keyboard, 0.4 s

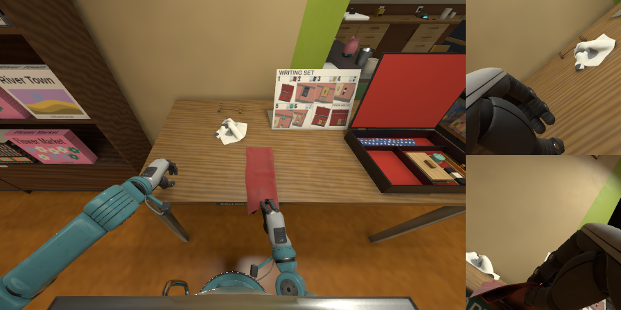R 108 520 226, -13 50 86, 0 -87 50, 0, tips 15 35 125, 22 50 126, 4 50 126. L -204 446 291, 9 93 35, -1 35 -94, 18, tips 15 -30 124, 21 -64 125, 4 -63 125. Base. Head 0 49. Camera 1363, 0 75 66, 100 0 0

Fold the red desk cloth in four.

R> d1 r21 s14 k1 e1 l1 x1
